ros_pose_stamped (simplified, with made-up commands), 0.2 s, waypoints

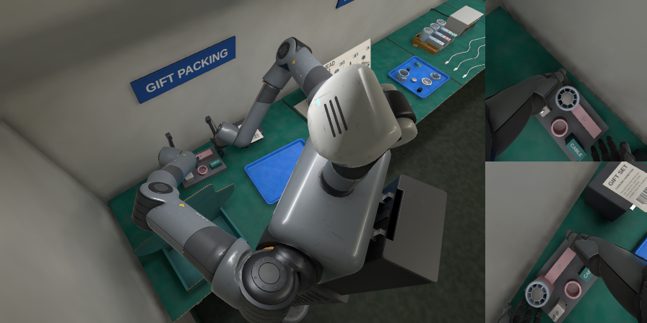R 527 -198 865, 56 54 -63, -14 -69 -71, 28, tips 58 103 74, 33 143 97, 6 153 101, -22 144 97. L 563 -140 866, -25 -73 -64, -56 -43 71, 28, tips 58 -103 74, 33 -143 96, 6 -153 101, -22 -144 97. Base. Camera 121 270 1838, 21 -45 -87, -89 -45 2
right_pose: {position: {x: 0.5269, y: -0.1985, z: 0.8654}, orientation: {x: -0.885, y: 0.176, z: -0.246, w: 0.355}}
right_gripper: {position: 0.0282}
right_thumb: {thumb_x: 0.0582, thumb_y: 0.1029, thumb_z: 0.0738}
right_index: {index_x: 0.0333, index_y: 0.1425, index_z: 0.0968}
right_middle: {middle_x: 0.0056, middle_y: 0.1527, middle_z: 0.1011}
right_ring: {ring_x: -0.0219, ring_y: 0.1440, ring_z: 0.0967}
left_pose: {position: {x: 0.5630, y: -0.1399, z: 0.8656}, orientation: {x: 0.846, y: -0.322, z: 0.013, w: 0.425}}
left_gripper: {position: 0.0284}
left_thumb: {thumb_x: 0.0577, thumb_y: -0.1030, thumb_z: 0.0740}
left_index: {index_x: 0.0334, index_y: -0.1430, index_z: 0.0965}
left_middle: {middle_x: 0.0056, middle_y: -0.1528, middle_z: 0.1015}
left_ring: {ring_x: -0.0219, ring_y: -0.1442, ring_z: 0.0972}
base: {forward: 0.0000, left: 0.0000, turn_left: 0.000}

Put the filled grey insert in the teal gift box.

right_pose: {position: {x: 0.5305, y: -0.1922, z: 0.8614}, orientation: {x: -0.885, y: 0.178, z: -0.245, w: 0.353}}
right_gripper: {position: 0.0296}
right_thumb: {thumb_x: 0.0584, thumb_y: 0.1029, thumb_z: 0.0738}
right_index: {index_x: 0.0329, index_y: 0.1418, index_z: 0.0974}
right_middle: {middle_x: 0.0056, middle_y: 0.1525, middle_z: 0.1010}
right_ring: {ring_x: -0.0223, ring_y: 0.1440, ring_z: 0.0966}
left_pose: {position: {x: 0.5576, y: -0.1471, z: 0.8616}, orientation: {x: 0.846, y: -0.322, z: 0.013, w: 0.424}}
left_gripper: {position: 0.0281}
left_index: {index_x: 0.0335, index_y: -0.1432, index_z: 0.0963}
left_middle: {middle_x: 0.0056, middle_y: -0.1524, middle_z: 0.1019}
left_ring: {ring_x: -0.0218, ring_y: -0.1442, ring_z: 0.0972}
base: {forward: 0.0002, left: 0.0000, turn_left: -0.001}
